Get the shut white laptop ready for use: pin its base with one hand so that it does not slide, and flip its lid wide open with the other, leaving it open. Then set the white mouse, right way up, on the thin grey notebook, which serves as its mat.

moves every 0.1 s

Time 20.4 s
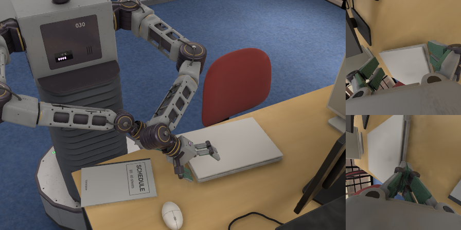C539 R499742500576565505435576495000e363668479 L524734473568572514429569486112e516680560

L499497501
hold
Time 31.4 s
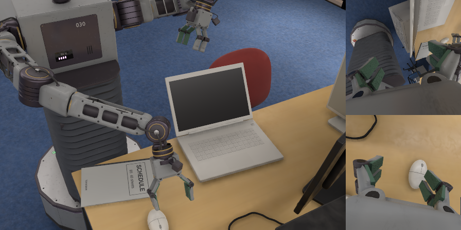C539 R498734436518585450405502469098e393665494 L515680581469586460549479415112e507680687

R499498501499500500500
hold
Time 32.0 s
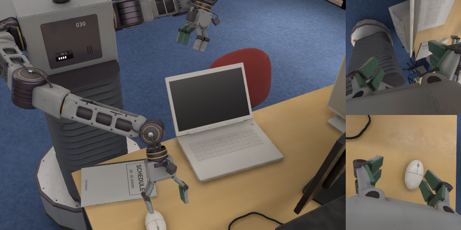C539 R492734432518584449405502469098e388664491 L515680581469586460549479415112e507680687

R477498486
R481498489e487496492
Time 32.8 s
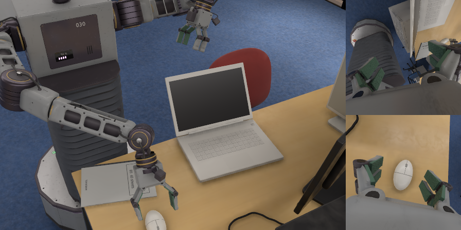C539 R485736427518584450405502469098e381663486 L515680581469586460549479415112e507680687

R495516492
R496518493500500500460
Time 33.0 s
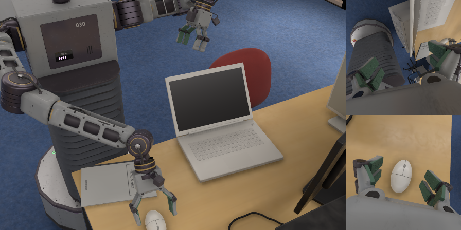C539 R484740425518585450405502469098e382665486 L515680581469586460549479415112e507680687

R498515495499500499460
R498510497499501499460
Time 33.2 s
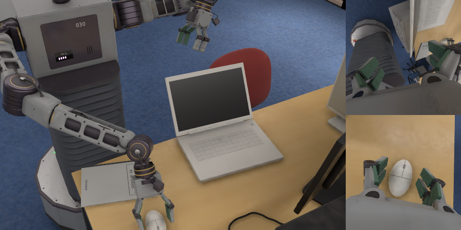C539 R484743424518584449405502469071e382668487 L515680581469586460549479415112e507680687

R498504499500501500464
R499500500500500500500
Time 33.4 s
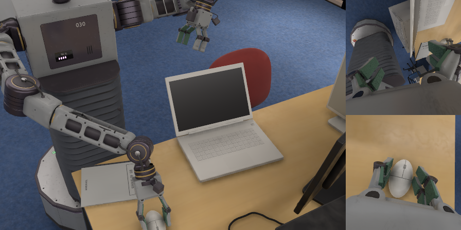C539 R484744424518584449405502470059e383669487 L515680581469586460549479415112e507680687

hold
hold
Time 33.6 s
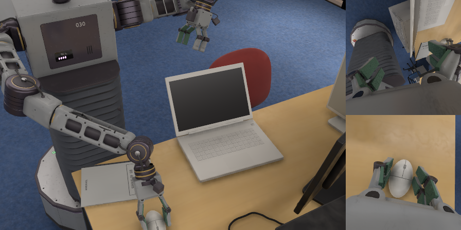C539 R484744424518584449405502470059e383669487 L515680581469586460549479415112e507680687

hold
hold
R497491503
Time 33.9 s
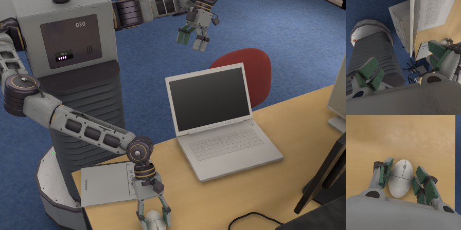C539 R484744424518584449405502470059e383669487 L515680581469586460549479415112e507680687

R494482507500501500500
R488475514500502500500e488482491 L498498501
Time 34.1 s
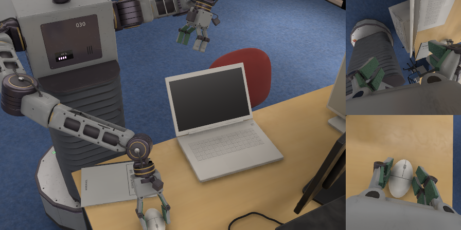C539 R483741425518584449405502470059e381667486 L515680581468586460549479415112e507680687

R482475523500503500500e481478489
R476479529500503500500e476480488
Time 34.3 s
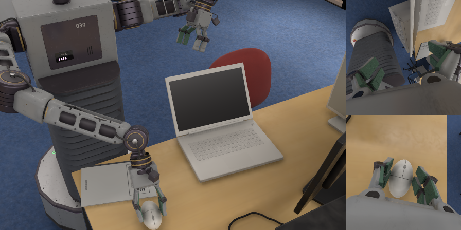C539 R480736430517584448404502472059e376661483 L515680581468586460549479415112e507680687

R474483533501503500500e475481490 Le502498498
R471490537e476486491
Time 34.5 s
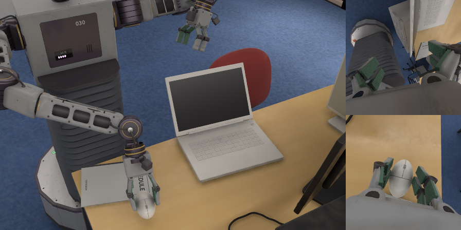C539 R475732437517584448403503474059e369656481 L515680581469586460549479415112e507679688

R468495542501503501500e477488493
R467496544e477489494
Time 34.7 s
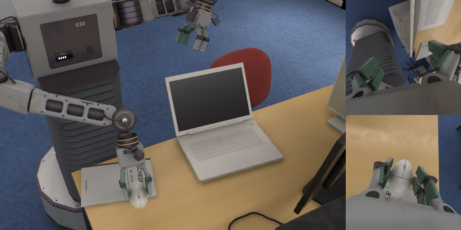C539 R468730446516584448403503476059e363653479 L515680581469586460549479415112e507680687

R466503545501503501500e479495495
R468507541501504501500e486496497
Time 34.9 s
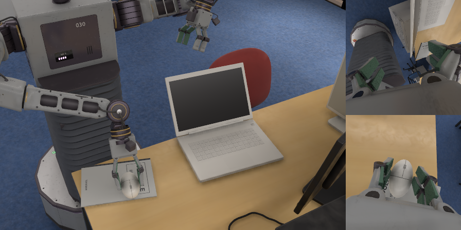C539 R461731456515584448403503477059e358652478 L515680581469586460549479415112e507680687

R473512536
R478515529500503501500
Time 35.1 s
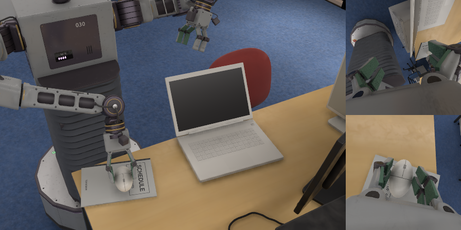C539 R456734464513584448402503479059e355651477 L515680581469586460549479415112e507680687

R483518522
R488518514501502500500
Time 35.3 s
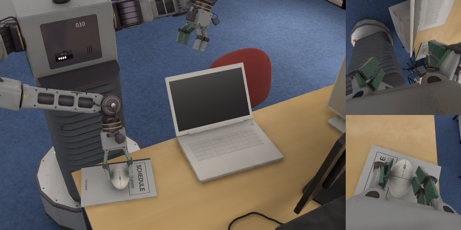C539 R452738469512584447402502481059e354653477 L515680581469586460549479415112e507680687

R493515508501502500500
R497510504
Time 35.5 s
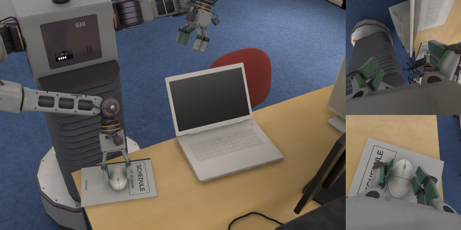C539 R451742470511584448402502483059e354655477 L515680581469586460549479415112e507680687

hold
hold
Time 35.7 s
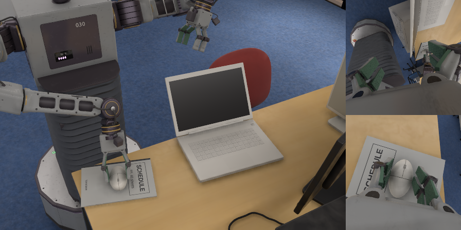C539 R451742471511584447401502483059e355656477 L515680581469586460549479415112e508680687

R499498500
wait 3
R499499501500500500540
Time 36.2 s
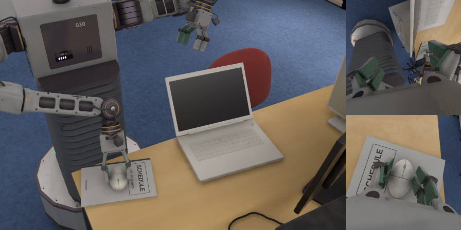C539 R451742471511584447401502483059e355656477 L515680581469586460549479415112e507680687

R499500501500500500540
R499501500500500500540
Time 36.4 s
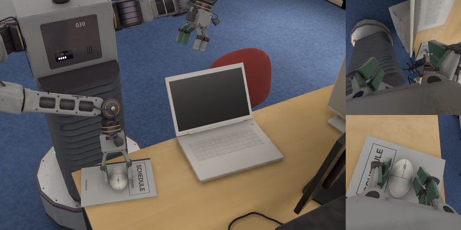C539 R451742471511584447401502483073e355656477 L515680581469586460549479415112e507680687

R499500500500500499539
hold
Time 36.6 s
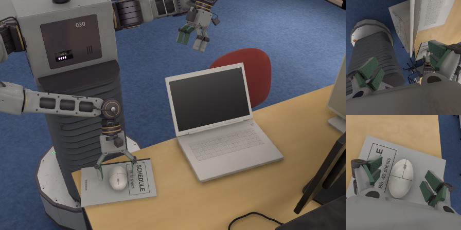C539 R451743471511584447401502483109e355656477 L515680581469586460549479415112e507680687

R498499501500500500500
hold
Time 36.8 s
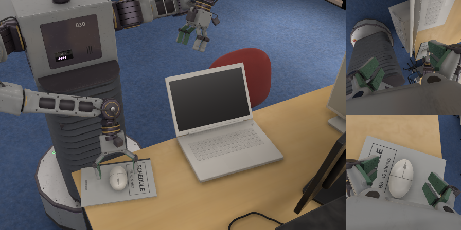C539 R451743471511584447401502483112e354656477 L515680581469586460549479415112e507680687

R499498500
R499495500
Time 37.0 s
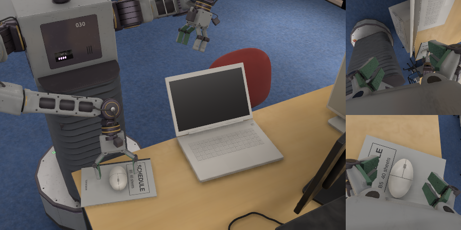C539 R451743471511584448401502483112e354656477 L515680581469586460549479415112e507680687

R499488501
R498479503
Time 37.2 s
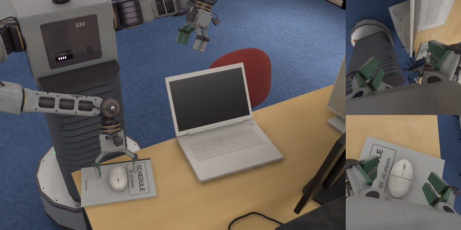C539 R451741471511584448401502483112e354656477 L515680581469586460549479415112e507680687

R498466506e497484501
R497456509e496478502
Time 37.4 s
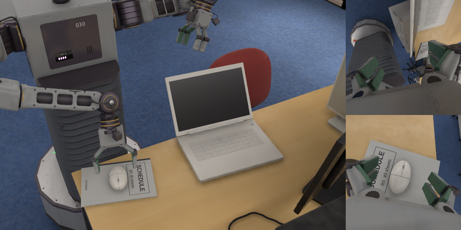C539 R450734472511584448401502483112e353652477 L515680581469586460549479415112e507680687

R497452511e494478502
R496455511e496480503
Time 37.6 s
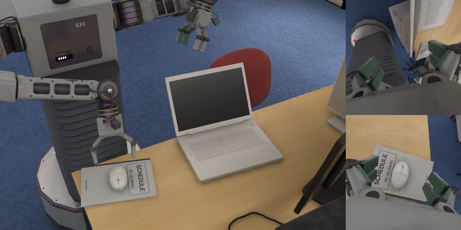C539 R450724474511584448402503483112e351647477 L515680581469586460549479415112e507680687

R497462509e498483503
R497474507
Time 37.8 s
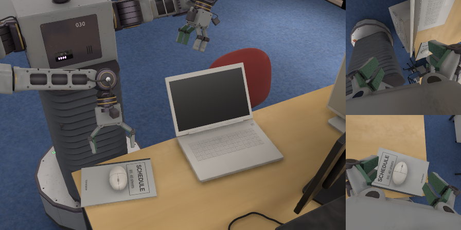C539 R449716476511584448402503483112e350643478 L515680581469586460549479415112e507680687

R498487504
hold
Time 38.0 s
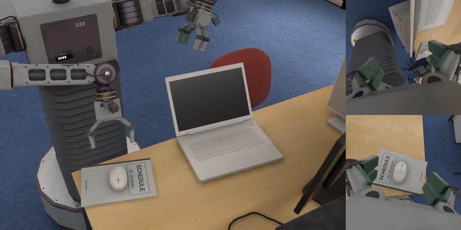C539 R449713477511584448402503483112e349642478 L515680581469586460549479415112e507680687

hold
R499498500
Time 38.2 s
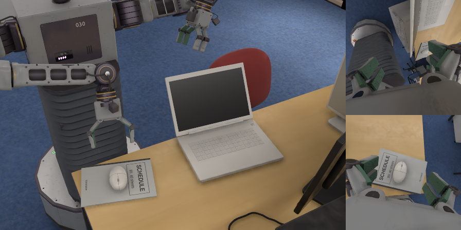C539 R449713477511584448401502483112e350642478 L515680581469586460549479415112e507680687

hold
hold
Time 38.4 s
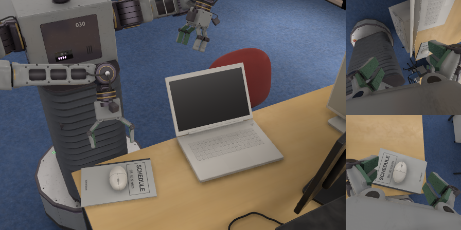C539 R449712477511584448401502483112e350642478 L515680581469586460549479415112e507680687

R499499500
hold
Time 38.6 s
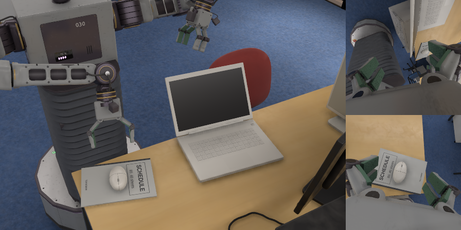C539 R449712477511584448401502483112e350642478 L515680581469586460549479415112e507680687

R499499500
R499498500
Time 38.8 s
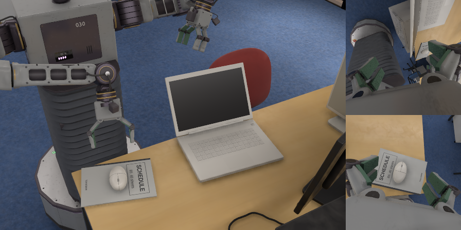C539 R449712477511584448401502483112e350642478 L515680581469586460549479415112e507680687

hold
hold
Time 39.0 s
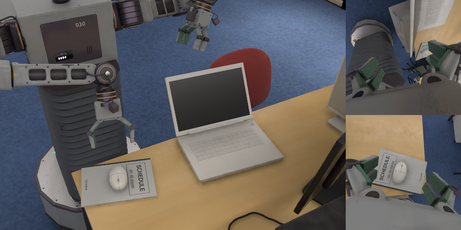C539 R449712477511584448401502483112e350642478 L515680581469586460549479415112e507680687

done
